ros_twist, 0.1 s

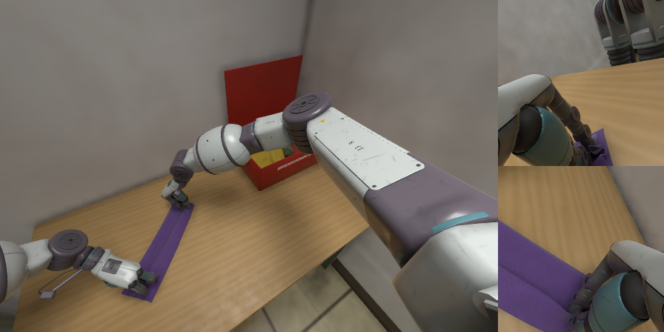R 637 162 827, -9 -24 -97, 38 89 -26, 0, tips 23 46 154, 32 63 155, 6 59 152. L 347 281 826, -9 -24 -97, 34 91 -25, 0, tips 19 -47 153, 34 -60 154, 4 -60 154. Base. Head -12 45. Camera 115 -17 1545, 69 -15 -71, -21 -98 0

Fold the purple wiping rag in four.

right_twist: {linear: {x: 0.007, y: 0.011, z: -0.005}, angular: {x: 0.00, y: 0.00, z: 0.00}}
right_gripper: {position: 0.000}
right_thumb: {thumb_x: 0.000, thumb_y: 0.000, thumb_z: 0.000}
right_index: {index_x: 0.000, index_y: 0.000, index_z: 0.000}
right_middle: {middle_x: 0.000, middle_y: 0.000, middle_z: 0.000}
left_twist: {linear: {x: 0.000, y: 0.008, z: 0.001}, angular: {x: 0.06, y: 0.01, z: 0.00}}
left_gripper: {position: 0.000}
left_thumb: {thumb_x: 0.000, thumb_y: 0.000, thumb_z: 0.000}
left_index: {index_x: 0.000, index_y: 0.000, index_z: 0.000}
left_middle: {middle_x: 0.000, middle_y: 0.000, middle_z: 0.000}
cmd_vel: {linear: {x: 0.000, y: 0.000}, angular: {z: 0.00}}
head: {pan: 0.00, tilt: 0.00}
